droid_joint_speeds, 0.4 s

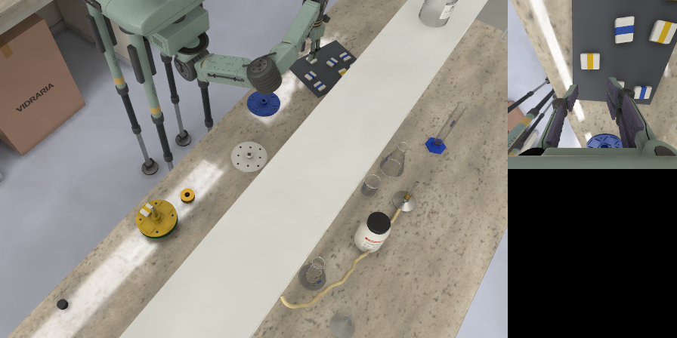R joints 3 113 -76 103 -64 98 24, 495 367 983, -1 -1 -100, 99 -17 0, 48. Torso joints 598. Base. Camera 1168 -765 2219, -33 40 -86, 75 66 2

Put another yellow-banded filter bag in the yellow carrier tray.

[-0.21, -0.04, -0.15, -0.15, -0.09, -0.07, 0.00, 0.60, 0.000, 0.000, 0.000, 0.000]
